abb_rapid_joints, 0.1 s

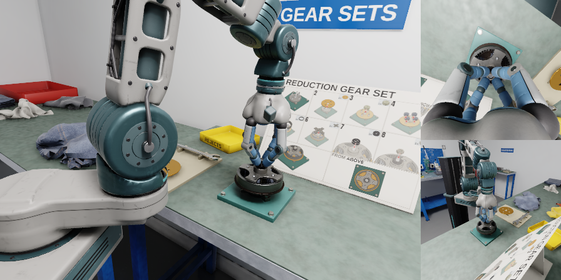R joints 71 -29 3 118 0 59 -88, 348 -368 110, 0 0 -100, 69 73 0, 14, tips 0 -17 157, 15 0 157, 0 16 156, -16 0 157. Torso joints 578. Base. Camera -241 -349 371, 92 17 -36, 20 -98 4
MoveAbsJ [71.3,-29.1,3.3,117.9,-0.2,58.7,-88.4], vmax, fine, tool0;
g_MoveTo 14.1;
Set_thumb [0.0,-16.8,156.9];
Set_index [15.4,0.0,157.1];
Set_middle [0.0,16.3,156.4];
Set_ring [-15.5,0.0,157.1];
Set_torso [578.4];
Set_base [0.0,0.0,0.0];

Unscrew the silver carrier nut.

MoveAbsJ [74.7,-34.0,4.4,116.4,-0.3,59.1,-115.0], vmax, fine, tool0;
g_MoveTo 0.0;
Set_thumb [0.0,-8.5,153.3];
Set_index [0.5,0.0,149.2];
Set_middle [0.0,3.1,149.5];
Set_ring [-1.3,0.0,149.6];
